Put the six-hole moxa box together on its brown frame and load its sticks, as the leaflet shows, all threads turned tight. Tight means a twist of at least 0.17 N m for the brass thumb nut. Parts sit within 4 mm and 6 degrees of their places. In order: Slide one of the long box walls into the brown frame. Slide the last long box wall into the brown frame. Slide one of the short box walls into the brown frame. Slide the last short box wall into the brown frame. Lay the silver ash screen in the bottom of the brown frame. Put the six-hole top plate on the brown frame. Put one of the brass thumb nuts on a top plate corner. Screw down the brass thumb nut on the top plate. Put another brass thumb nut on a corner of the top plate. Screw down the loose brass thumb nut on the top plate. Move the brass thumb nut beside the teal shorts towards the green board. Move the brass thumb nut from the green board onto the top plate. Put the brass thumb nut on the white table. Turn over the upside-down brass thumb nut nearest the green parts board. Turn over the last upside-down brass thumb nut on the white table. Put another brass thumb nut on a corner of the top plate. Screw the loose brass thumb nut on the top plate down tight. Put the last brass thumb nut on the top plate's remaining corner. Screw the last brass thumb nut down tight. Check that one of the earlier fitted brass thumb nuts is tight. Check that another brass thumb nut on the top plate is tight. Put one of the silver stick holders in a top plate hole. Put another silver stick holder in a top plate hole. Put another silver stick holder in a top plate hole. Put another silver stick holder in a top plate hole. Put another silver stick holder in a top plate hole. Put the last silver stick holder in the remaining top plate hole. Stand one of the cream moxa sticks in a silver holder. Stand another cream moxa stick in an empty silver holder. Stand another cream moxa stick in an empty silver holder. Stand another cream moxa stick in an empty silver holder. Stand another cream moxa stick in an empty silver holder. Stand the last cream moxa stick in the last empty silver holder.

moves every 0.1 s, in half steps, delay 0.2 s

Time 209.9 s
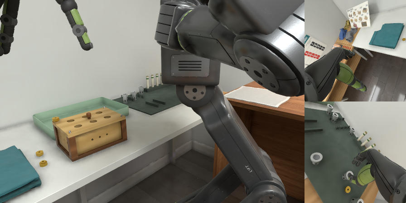C518 R550579614498600501406498534035t515522624i524572625m506572625r490540566l479540559e599508542 L457505333500600500599500511096t515512623i521394624m504394625r487393622l472396602e532506310

R521542512502506499500
R504526505
R498506501
hold
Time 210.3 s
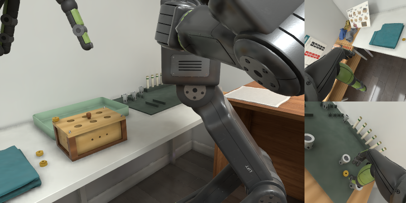C518 R562588621498600501410498543035t515522624i524572625m506572625r490540566l479540559e596515543 L457505333500600500599500511096t515512623i521394624m504394625r487393622l472396602e532506310

hold
hold
hold
R496498497
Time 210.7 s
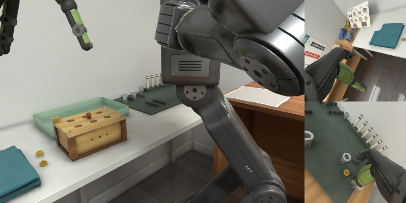C518 R562589621499600501410498543035t515522624i524572625m506572625r490540566l479540559e596516543 L457505333500600500599500511096t515512623i521394624m504394625r487393622l472396602e532506310

hold
hold
R497498499
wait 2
R497498499
Li501500500r500507501l500501501
Li502500500m501500500r500533498l502518507
Lm502500500r502561474l505549500
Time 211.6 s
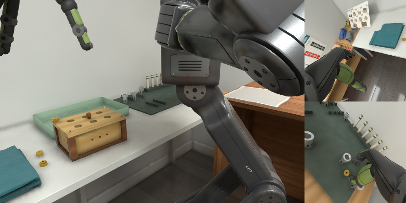C518 R562589620499600501410498543035t515522624i524572625m506572625r490540566l479540559e596516543 L457505333500600500599500511096t515512623i521394624m504394625r487393622l472396602e532506310

Li502500500r502554453l507562474
Lr504529453l505542454
Ll503515462
Ll500499482
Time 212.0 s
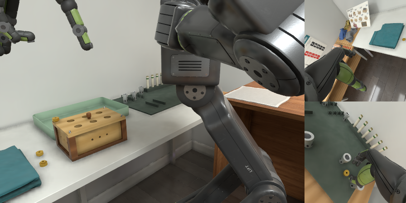C518 R562589620499600501410498543035t515522624i524572625m506572625r490540566l479540559e596516543 L457505333500600500599500511096t515512623i523395624m506394625r489454596l476447601e532506310

Lr500500495l501499493
L487506504500502500500t500490501i500514501m500511500r500499496
L466518517500508500500t500488501i500515501m500512500
L446532531500514500500t500486501i500512500m500512500
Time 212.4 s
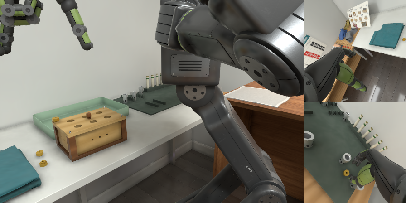C518 R562589620499600501410498543035t515522624i524572625m506572625r490540566l479540559e596516543 L457505333500600500599500511096t515512623i524395624m506394625r490460569l478461562e532506310

L432544542500518500500t500488500i500511500m500512500e458498492
L425552548500522500500t500487500i500512500m500512500
L424556550500522500500t500488500i500512500m500512500
L428558553500522500500t500489500i500511500m500512500
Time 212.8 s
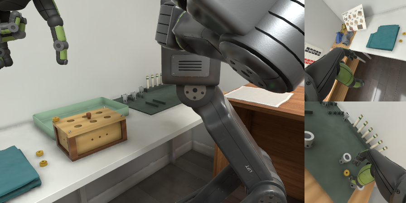C518 R562589620499600501410498543035t515522624i524572625m506572625r490540566l479540559e596516543 L447512339500600500600500502071t515496625i524412625m506409625r490460567l479461560e526505309

L430560557501524502500t500490500i500505500m500510500
L432562558501524502500t500498500i500504500m500505500
L435562559501524502500t500497500m500503500
L436562560501524502500i500503500
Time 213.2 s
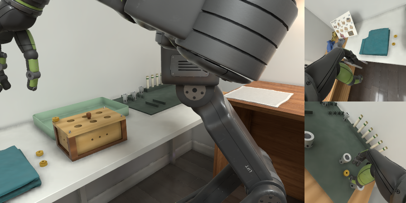C518 R562589620499600501410499543035t515522624i524572625m506572625r490540566l479540559e596516543 L431524351501600500599499484042t515482624i524426626m506425625r490460567l479461560e514502307

L439562561501522502500t501490498i499505499m500505498r500500498l500500498
L442562564501522502500t500499500i500499500m501500500r500500499l500500499
L443564566501524502500t500501500i500498500l500500501
L448564566501524502500m500498501r500500501l500500501
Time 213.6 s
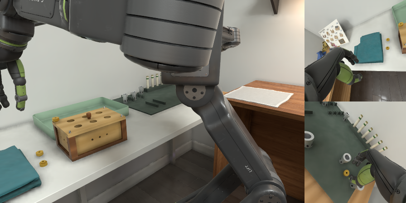C518 R562589620499600501410499543035t515522624i524572625m506572625r490540566l479540559e596516543 L418538364501600500594499467034t515478624i524430625m506428625r490460566l479461559e498500308

L451566569501524502500
L455566571498524501500
L457566572498524501500
L460566573501524502500e427518542
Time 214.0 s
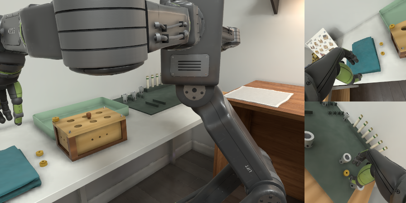C518 R562589620499600501410498543035t515522624i524572625m506572625r490540566l479540559e596516543 L407552379500600500587500450036t515479624i524428625m506428625r490460566l479461560e481502313

L463566574501522502500e430520548
L465566575501522502500e431522554
L471568577502524499500e435528559
L473568576501522502500
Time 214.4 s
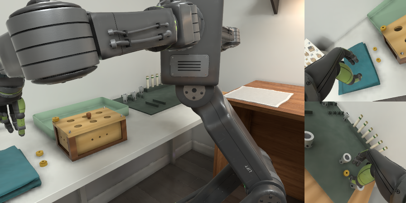C518 R562589620499600501410499543035t515522624i524572625m506572625r490540566l479540559e596516543 L398567396500600499576500435036t515479624i524428625m506428625r490460566l479461560e464506323

L476570579501522502500
L482568576501522502500
L484570572501522502500
L487566564500518500500
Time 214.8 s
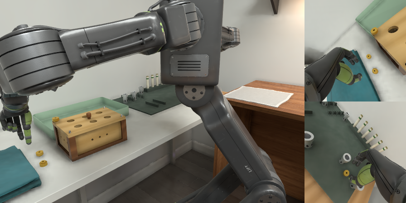C518 R562589621499600501410499543035t515522624i524572625m506572625r490540566l479540559e596516543 L392583413500600500564499423036t515479624i524428625m506428625r490460566l479461560e451513336

L492556546500512500500
L495538527501508502500
L498516510
hold
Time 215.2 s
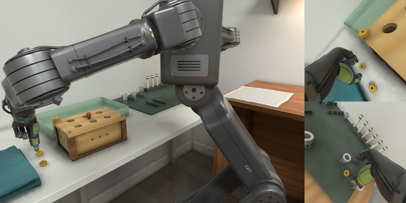C518 R562589621499600501410499543035t515522624i524572625m506572625r490540566l479540559e596516543 L390597428501600499553499415036t515479624i524428625m506428625r490460566l479461560e444522350

L501498497
hold
hold
hold
